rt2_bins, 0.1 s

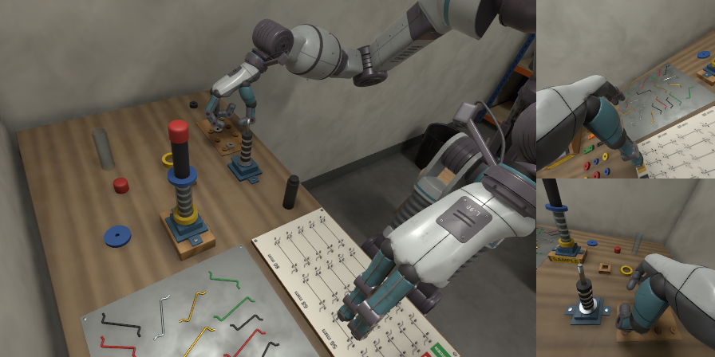R 483 -450 83, 12 32 -94, 95 -32 1, 19, tips 24 31 133, 25 86 136, 9 54 93. L 584 143 256, 0 0 -100, -100 0 0, 119, tips 21 13 152, 30 -130 154, 6 -130 154. Base. Camera 874 216 644, -46 -56 -69, -83 55 11

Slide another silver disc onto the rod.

0 127 123 124 128 127 114 213 128 128 128 128 128 128 128 128 128 128 128 128 128 128 128 0 128 128 128 128 128 128 128 128 128 128 128 128
